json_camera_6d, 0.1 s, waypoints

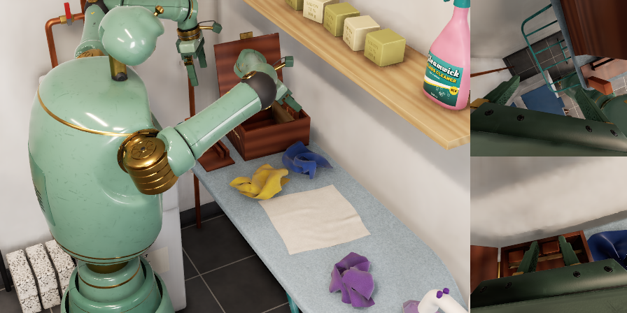R 172 -157 1992, 63 46 63, 38 52 -76, 40. L -112 -258 2069, 18 82 54, -18 57 -80, 110. Base. Camera 2016, -1 -82 -58
{"right": {"position": [0.172, -0.157, 1.992], "rotation": [0.679, -0.718, -0.155, 0.379, 0.523, -0.763], "gripper": 0.040}, "left": {"position": [-0.112, -0.258, 2.069], "rotation": [0.966, -0.052, -0.252, -0.179, 0.567, -0.804], "gripper": 0.110}, "base": [0.000, 0.000, 0.000]}

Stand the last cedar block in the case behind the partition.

{"right": {"position": [0.172, -0.158, 1.991], "rotation": [0.681, -0.717, -0.148, 0.388, 0.524, -0.758], "gripper": 0.040}, "left": {"position": [-0.112, -0.259, 2.069], "rotation": [0.968, -0.050, -0.244, -0.174, 0.567, -0.805], "gripper": 0.110}, "base": [0.000, 0.000, 0.000]}
